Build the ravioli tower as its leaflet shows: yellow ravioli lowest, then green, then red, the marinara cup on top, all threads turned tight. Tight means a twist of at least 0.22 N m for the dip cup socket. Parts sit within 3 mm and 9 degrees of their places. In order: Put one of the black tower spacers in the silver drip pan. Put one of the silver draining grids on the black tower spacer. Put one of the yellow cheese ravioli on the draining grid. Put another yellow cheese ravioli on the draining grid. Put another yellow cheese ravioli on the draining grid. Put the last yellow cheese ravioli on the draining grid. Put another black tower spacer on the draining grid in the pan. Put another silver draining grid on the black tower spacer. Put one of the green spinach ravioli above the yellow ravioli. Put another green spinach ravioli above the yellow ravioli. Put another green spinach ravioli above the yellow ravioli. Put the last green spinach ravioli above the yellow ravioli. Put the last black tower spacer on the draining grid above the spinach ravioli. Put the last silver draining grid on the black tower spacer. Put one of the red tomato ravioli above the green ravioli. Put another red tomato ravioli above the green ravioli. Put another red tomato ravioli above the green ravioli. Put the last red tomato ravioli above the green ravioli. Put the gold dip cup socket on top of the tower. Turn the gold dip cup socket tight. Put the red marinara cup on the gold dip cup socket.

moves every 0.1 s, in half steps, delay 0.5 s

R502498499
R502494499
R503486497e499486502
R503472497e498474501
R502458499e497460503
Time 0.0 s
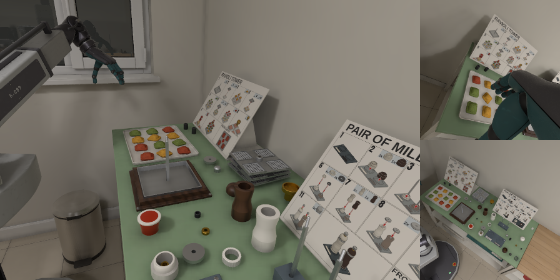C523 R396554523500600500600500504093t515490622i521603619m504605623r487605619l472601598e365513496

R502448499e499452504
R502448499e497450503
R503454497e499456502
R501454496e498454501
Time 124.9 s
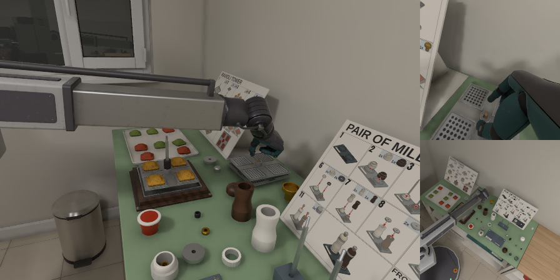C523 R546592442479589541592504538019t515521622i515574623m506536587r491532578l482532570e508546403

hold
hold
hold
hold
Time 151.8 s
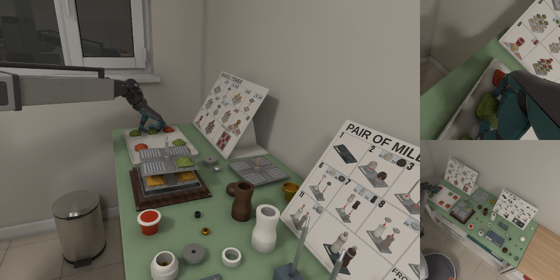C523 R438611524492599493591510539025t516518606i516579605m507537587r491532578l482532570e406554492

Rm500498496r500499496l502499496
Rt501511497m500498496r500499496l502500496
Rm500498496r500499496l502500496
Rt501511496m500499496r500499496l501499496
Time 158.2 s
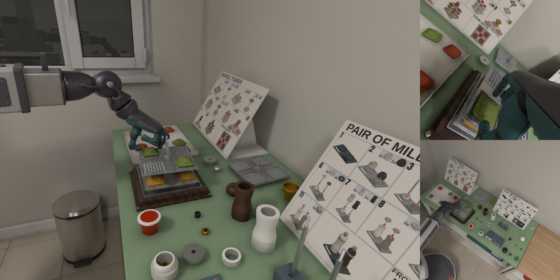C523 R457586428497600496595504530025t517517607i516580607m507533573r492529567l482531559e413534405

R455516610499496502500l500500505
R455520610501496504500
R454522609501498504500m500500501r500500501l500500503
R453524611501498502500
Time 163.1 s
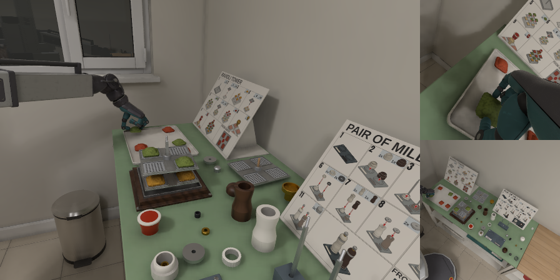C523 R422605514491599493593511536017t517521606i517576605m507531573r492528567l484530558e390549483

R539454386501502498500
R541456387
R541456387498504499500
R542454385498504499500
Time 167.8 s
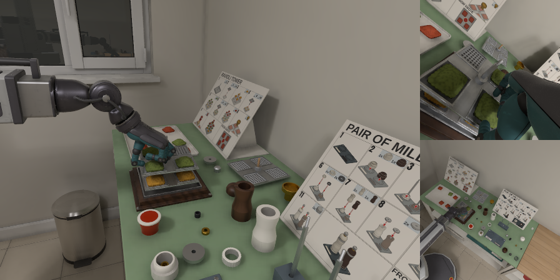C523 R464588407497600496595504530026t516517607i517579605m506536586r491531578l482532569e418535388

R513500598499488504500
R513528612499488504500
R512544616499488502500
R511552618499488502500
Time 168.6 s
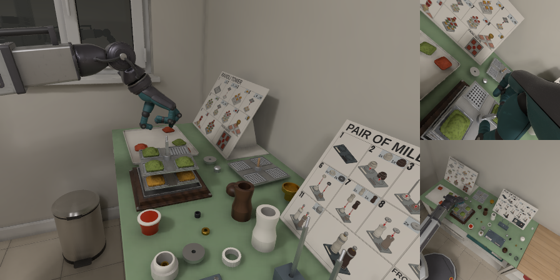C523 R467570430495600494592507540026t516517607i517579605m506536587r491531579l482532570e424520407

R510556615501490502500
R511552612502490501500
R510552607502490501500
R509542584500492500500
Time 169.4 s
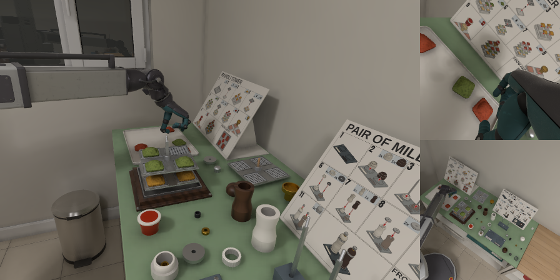C523 R471594482493599491583511554026t516517607i517579605m506536587r491531579l482532570e435539451

hold
hold
hold
R502508501
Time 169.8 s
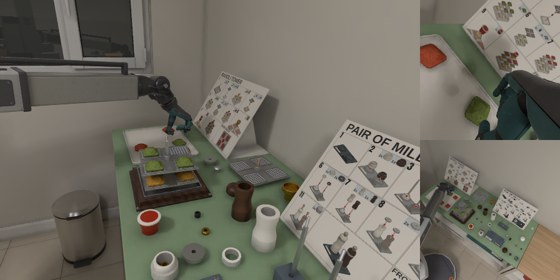C523 R472601496493599490580511558026t516517607i517579605m506536587r491531579l482532570e438545464

R500518500502500501500
R500526500
R501532498
R501530498
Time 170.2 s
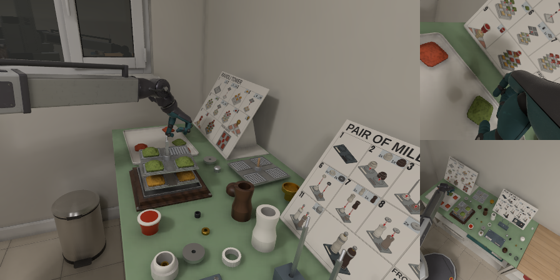C523 R472603496493599491580511559026t516517607i517579605m506536587r491531579l482532570e438547464

R501520498
R501508498
R501502498
Rt501502499i500498501
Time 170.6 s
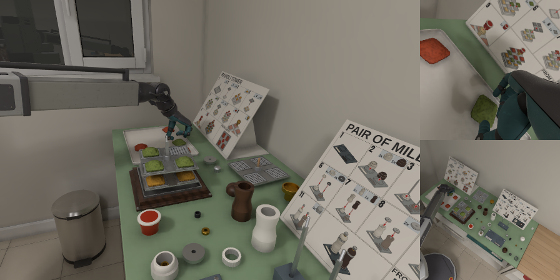C523 R472607496493599491580511559026t516517607i517579605m506536587r491531579l482532570e438550464

Rt501504498i500495501
Rt501504498
Rt500501499i499500500
Rt500504500i501496499m500499499r500500498l500500499
Rt500507498i501492497m500498496r500499496l501499497
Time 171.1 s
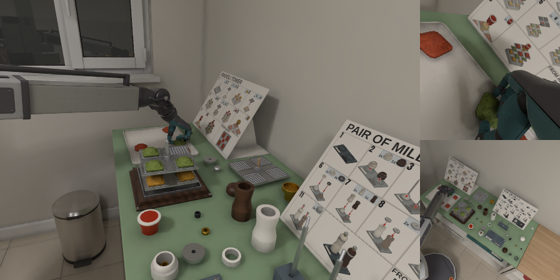C523 R472611496493599491580511559026t516517607i517579605m506536587r491531579l482532570e438554464

Rt500511498i502489497l501499496
Rm500498496r500499496l502499496
Rt501511497i502489498m501498496r500499496l501499496
Rm501498496r500499496l501499496
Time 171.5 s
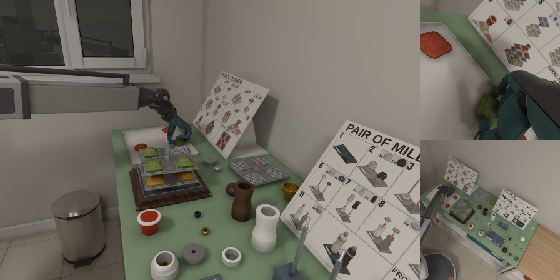C523 R472611496493599492580510559023t517519606i516578605m506536587r491531579l482532570e438554464

Rt501511496m501499496r500499496l501499496
R502500499m500499496r500499496l501500496
R502490499i501491497m500499496r500499496
R501478496m500499496r500499496l500500498
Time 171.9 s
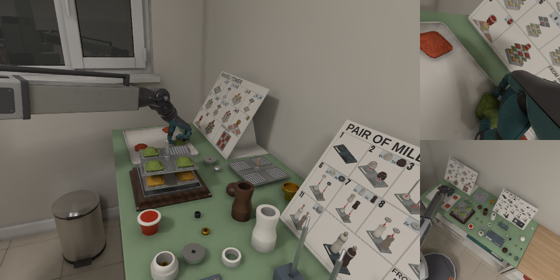C523 R472611496493599491580511559020t516520606i517576604m506534582r492530575l483531565e438554464

R500470492m500499496r500499496l500500498
R503468482500504500500
R506468458501508498500m500500497r500500496l500501499
R509464434502510499500
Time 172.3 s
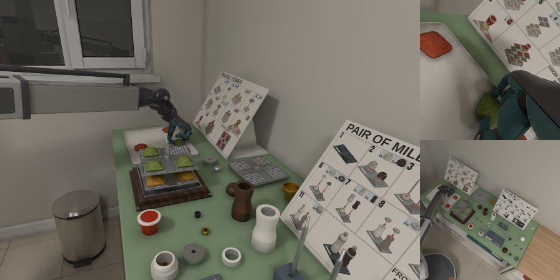C523 R472611496493599491580511559018t517520606i517575605m507532577r492529570l484530560e438554464

R510456409502512499500
R510450395501514498500m500501498r500501497
R511448391501516498500
R514446389501518498500
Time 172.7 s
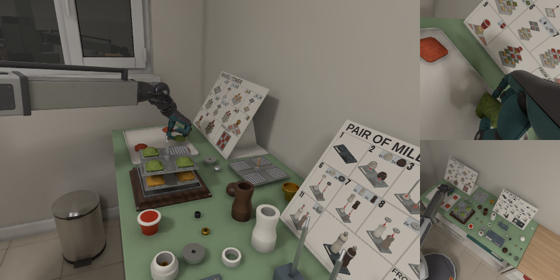C523 R472605493493599492581510557017t517521606i517575605m507531573r492528567l484530558e438549462

R514450389501518498500
R514452387499518496500
R513458391499518496500
R512468401501516498500
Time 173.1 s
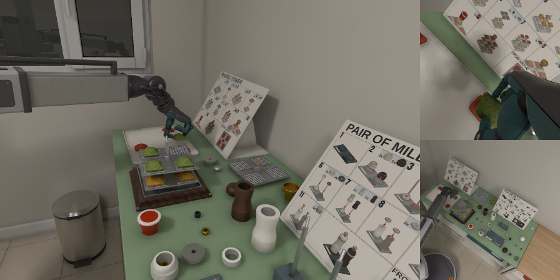C523 R474595474494600494587508549017t517521606i517575605m507532570r492529565l483531557e436542446

R511480426501512498500
R509492448500510500500
R506506473498506499500
R503514490
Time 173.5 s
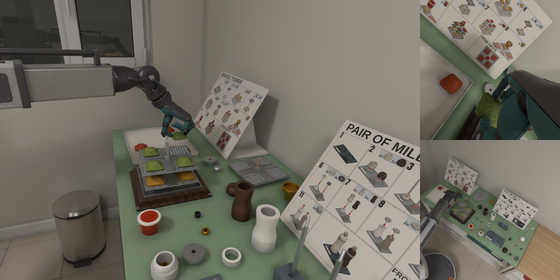C523 R477584450496600496593505537018t517521606i517575605m507532570r492529564l483531557e434533426

R501512498
hold
hold
hold
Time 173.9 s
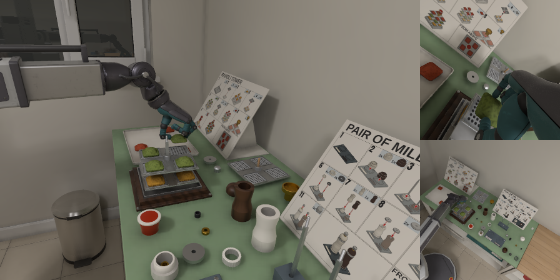C523 R478581435497600497596504529018t517521606i517575605m507532570r492529564l483531557e433529413

R502506499
R502514499500498500500
R502518499
R501522498
R501520498
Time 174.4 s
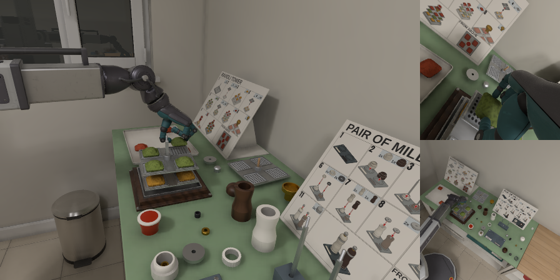C523 R478583435497600496596504529018t517521606i517575605m507532570r492529564l483531557e433531413

R501516498t500508498i501493498
R501508498t500503499i500498499r500500499l501500500
Rt500499500i500501500r500500499l500500499
R502500499r499500500l500500501
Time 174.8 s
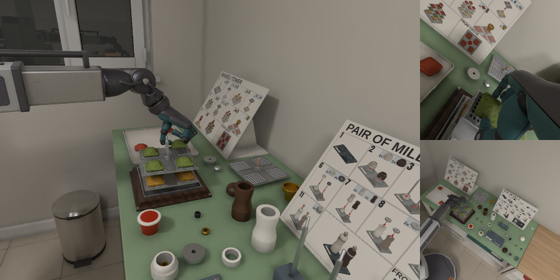C523 R478585435497600496595504529018t517521606i517575605m507532570r492529564l483531557e433533413

Rt500499501i500501500r499500500l500500501
Rt500498501i500502500r500500501
Rt500497501i500503500r501500500
Rm500501506r500500503l500499504
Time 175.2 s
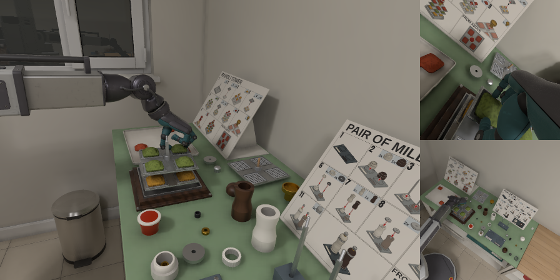C523 R478589435497600496595504529018t517521606i517575605m507532570r492529564l483531556e433536413

Rt499498500i499502500m500501511l500500508
Rm499503512r499502509l500500506
R501498498m499503510l500501509
R501490498m499503507r499501506l500501506
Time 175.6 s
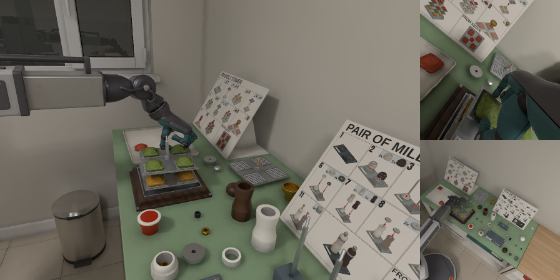C523 R478589435497600496595504529020t517519607i517576605m507532570r492529565l483531557e433536413

R501482498r500501504l500501506
R501470498r500501503l500501502
R501460498l500501502
R501464498l500501502
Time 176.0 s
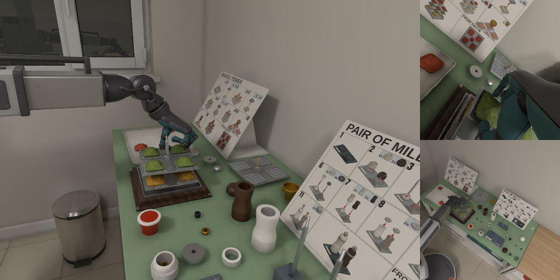C523 R478589435497600496595504529024t516517607i516579605m507533579r492529570l482531562e433536413

R502476499m500500501
R502490499
hold
hold
